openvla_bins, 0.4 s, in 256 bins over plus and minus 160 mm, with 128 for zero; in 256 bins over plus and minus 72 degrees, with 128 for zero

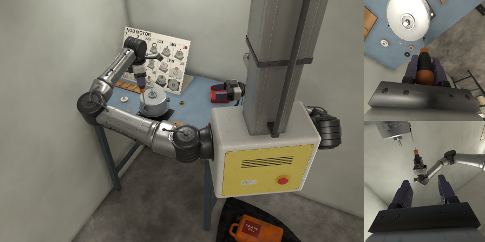R 160 -135 1445, -99 10 -4, 10 69 -72, 56. L -185 -184 1426, 5 72 69, 20 67 -71, 29. Base. Camera 1922, -4 -72 -69

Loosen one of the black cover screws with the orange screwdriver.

128 128 128 128 128 128 151 128 127 128 126 95 97 62 128 128 128
